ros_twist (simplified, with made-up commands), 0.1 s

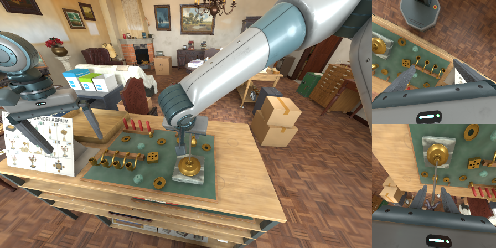R 520 4 1104, 56 -11 -82, 19 98 0, 46. L 420 384 1148, 0 0 -100, -50 87 0, 128. Base. Camera 142 6 1444, 80 3 -60, 4 -100 0

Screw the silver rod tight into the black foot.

right_twist: {linear: {x: 0.003, y: -0.003, z: -0.079}, angular: {x: 0.00, y: 0.01, z: 0.61}}
right_gripper: {position: 0.046}
left_twist: {linear: {x: 0.000, y: 0.000, z: 0.000}, angular: {x: 0.00, y: 0.00, z: 0.00}}
left_gripper: {position: 0.128}
cmd_vel: {linear: {x: 0.000, y: 0.000}, angular: {z: 0.00}}
